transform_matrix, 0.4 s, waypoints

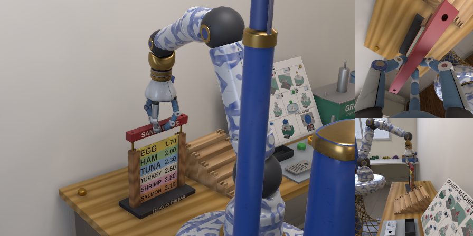R 484 -29 252, 4 1 -100, -99 -9 -4, 26, tips 0 -25 147, 14 12 145, -14 12 145. Base. Camera -671 797 865, 73 -56 -38, -61 -79 1
matrix: 0.094 -0.995 0.044 0.484 -0.996 -0.093 0.006 -0.029 -0.002 -0.045 -0.999 0.252; gripper: 0.026; thumb: 0.000 -0.025 0.147; index: 0.014 0.012 0.145; middle: -0.014 0.012 0.145
base: 0.000 0.000 0.000

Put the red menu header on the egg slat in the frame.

matrix: 0.095 -0.995 0.043 0.484 -0.995 -0.095 0.003 -0.029 0.001 -0.043 -0.999 0.228; gripper: 0.011; thumb: 0.000 -0.018 0.145; index: 0.013 0.008 0.144; middle: -0.013 0.008 0.144
